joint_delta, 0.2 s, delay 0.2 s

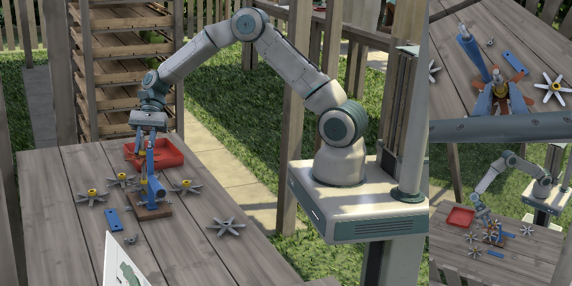R joints 43 45 16 87 36 63 59, 605 -165 163, 24 66 -71, 94 -35 0, 26. Torso joints 509. Camera 668 1321 791, -17 -91 -38, -98 18 1

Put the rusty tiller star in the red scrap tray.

R497430496463498586566491
